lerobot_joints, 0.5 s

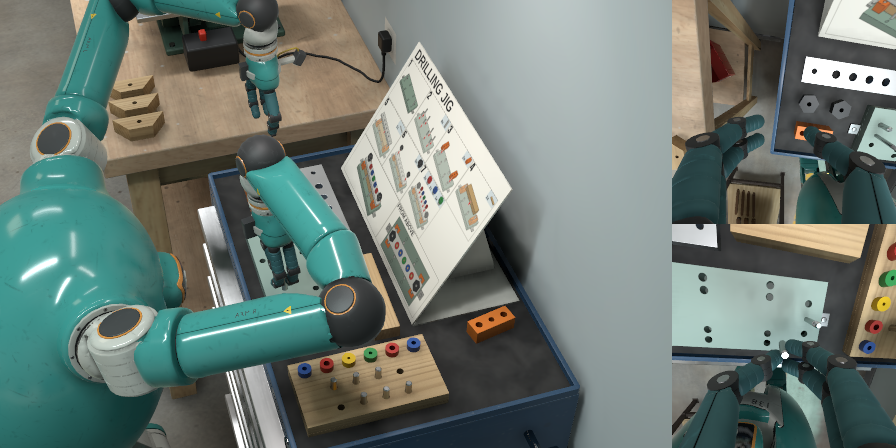R joints 119 56 -62 126 -66 102 6, 333 -92 93, 4 -9 -99, 6 -99 9, 0, tips 0 -10 145, 12 10 147, -12 4 145. L joints 132 86 -87 110 -64 96 -38, 434 269 126, 1 1 -100, 0 -100 -1, 43, tips 0 31 145, 12 -29 147, -12 -29 147. Torso joints 429. Base. Camera 9 -1226 1313, 25 68 -69, 93 -36 -2
{"right_j1.pos": 119.2, "right_j2.pos": 56.1, "right_j3.pos": -61.6, "right_j4.pos": 126.0, "right_j5.pos": -66.2, "right_j6.pos": 101.8, "right_j7.pos": 6.3, "right_grip.pos": 0, "right_thumb_x.pos": 0.0, "right_thumb_y.pos": -9.9, "right_thumb_z.pos": 145.0, "right_index_x.pos": 11.5, "right_index_y.pos": 9.5, "right_index_z.pos": 147.2, "right_middle_x.pos": -11.5, "right_middle_y.pos": 4.3, "right_middle_z.pos": 145.3, "left_j1.pos": 131.6, "left_j2.pos": 86.2, "left_j3.pos": -87.5, "left_j4.pos": 109.8, "left_j5.pos": -64.1, "left_j6.pos": 96.4, "left_j7.pos": -38.3, "left_grip.pos": 34, "left_thumb_x.pos": 0.0, "left_thumb_y.pos": 30.6, "left_thumb_z.pos": 145.4, "left_index_x.pos": 11.5, "left_index_y.pos": -29.3, "left_index_z.pos": 146.7, "left_middle_x.pos": -11.5, "left_middle_y.pos": -29.3, "left_middle_z.pos": 146.7, "t1.pos": 428.5, "forward.pos": 0.0, "left.pos": 0.0, "turn_left.pos": 0.0}

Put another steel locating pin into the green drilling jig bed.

{"right_j1.pos": 125.6, "right_j2.pos": 35.3, "right_j3.pos": -66.3, "right_j4.pos": 107.2, "right_j5.pos": -69.3, "right_j6.pos": 101.3, "right_j7.pos": 14.5, "right_grip.pos": 0, "right_thumb_x.pos": 0.0, "right_thumb_y.pos": -6.0, "right_thumb_z.pos": 143.7, "right_index_x.pos": 11.5, "right_index_y.pos": 2.7, "right_index_z.pos": 144.4, "right_middle_x.pos": -11.5, "right_middle_y.pos": 4.1, "right_middle_z.pos": 145.4, "left_j1.pos": 131.6, "left_j2.pos": 86.3, "left_j3.pos": -87.4, "left_j4.pos": 109.8, "left_j5.pos": -64.1, "left_j6.pos": 96.3, "left_j7.pos": -38.3, "left_grip.pos": 34, "left_thumb_x.pos": 0.0, "left_thumb_y.pos": 31.3, "left_thumb_z.pos": 145.6, "left_index_x.pos": 11.5, "left_index_y.pos": -29.7, "left_index_z.pos": 146.8, "left_middle_x.pos": -11.5, "left_middle_y.pos": -29.7, "left_middle_z.pos": 146.8, "t1.pos": 428.5, "forward.pos": -0.1, "left.pos": 0.2, "turn_left.pos": 0.0}
